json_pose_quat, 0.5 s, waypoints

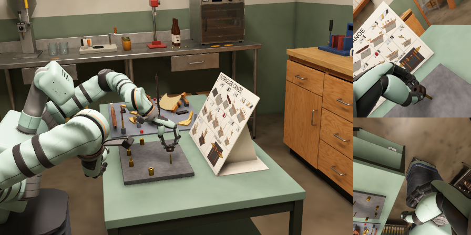R 404 -386 232, 31 93 -20, -43 -5 -90, 20, tips 13 23 105, 20 55 105, 5 56 105. L 624 -17 91, 4 -6 -100, -100 -1 -4, 15, tips 13 -25 105, 20 -52 105, 6 -53 105. Base. Camera 430 -1281 626, 17 93 -32, 98 -19 -5
{"right": {"position": [0.404, -0.386, 0.232], "rotation": [0.631, -0.725, 0.273, 0.024], "gripper": 0.020, "thumb": [0.013, 0.023, 0.105], "index": [0.020, 0.055, 0.105], "middle": [0.005, 0.056, 0.105]}, "left": {"position": [0.624, -0.017, 0.091], "rotation": [0.008, 0.709, -0.705, 0.033], "gripper": 0.015, "thumb": [0.013, -0.025, 0.105], "index": [0.020, -0.052, 0.105], "middle": [0.006, -0.053, 0.105]}, "base": [0.000, 0.000, 0.000]}

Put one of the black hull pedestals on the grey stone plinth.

{"right": {"position": [0.403, -0.386, 0.232]}, "left": {"position": [0.624, -0.016, 0.082], "gripper": 0.000, "thumb": [0.015, -0.032, 0.103], "index": [0.019, -0.049, 0.104], "middle": [0.005, -0.050, 0.104]}}
